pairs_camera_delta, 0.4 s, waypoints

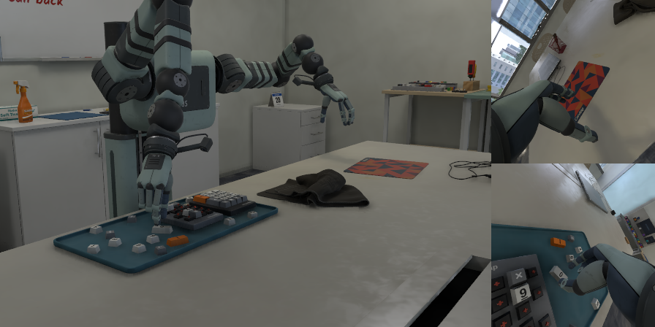R -160 100 987, 0 98 22, -14 21 -97, 14, tips 13 21 105, 12 58 105, 6 37 62, -9 34 55. L 278 -134 1636, 1 98 20, -73 -13 67, 77, tips 12 6 104, 17 -82 106, 4 -85 105, -11 -85 102. Base. Camera 334, -1 -98 -20

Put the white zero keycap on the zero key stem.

R: position x=+0 y=+18 z=+4 rotation rx=-0.5 ry=+0.1 rz=-0.1 grip=+1 thumb thumb_x=+0 thumb_y=+0 thumb_z=+0 index index_x=+0 index_y=+0 index_z=+0 middle middle_x=-1 middle_y=+1 middle_z=-1 ring ring_x=+0 ring_y=+0 ring_z=+0 | L: position x=+1 y=+0 z=+0 rotation rx=+0.0 ry=+0.5 rz=-0.1 grip=+1 thumb thumb_x=+0 thumb_y=+0 thumb_z=+0 index index_x=+0 index_y=-3 index_z=-1 middle middle_x=+0 middle_y=+0 middle_z=+0 ring ring_x=-1 ring_y=+0 ring_z=+0 | base forward=+0 left=+0 turn_left=+0.0
